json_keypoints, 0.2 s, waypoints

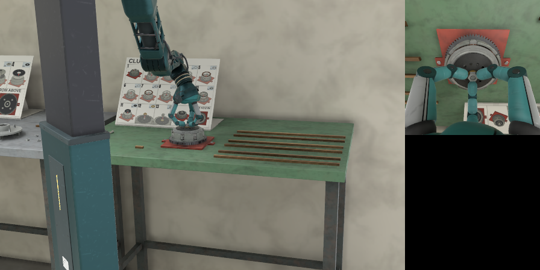R 409 285 913, 0 0 -100, -17 99 0, 19, tips 0 -19 135, 15 9 135, -15 9 135. Base. Camera -596 -1363 1404, 52 81 -26, 84 -55 -3
{"arm": {"points": [409.2, 285.2, 1032.9, 412.4, 265.8, 912.9, 405.8, 304.5, 912.9], "thumb": [0.0, -18.6, 135.0], "index": [15.2, 8.8, 134.7], "middle": [-15.4, 8.9, 135.1]}, "base": [0.0, 0.0, 0.000]}

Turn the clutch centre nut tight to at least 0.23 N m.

{"arm": {"points": [408.4, 285.3, 1032.2, 416.0, 265.4, 912.2, 400.7, 305.1, 912.2], "thumb": [0.0, -19.5, 136.0], "index": [16.8, 9.5, 135.2], "middle": [-17.0, 9.7, 135.6]}, "base": [-0.1, 0.0, 0.001]}
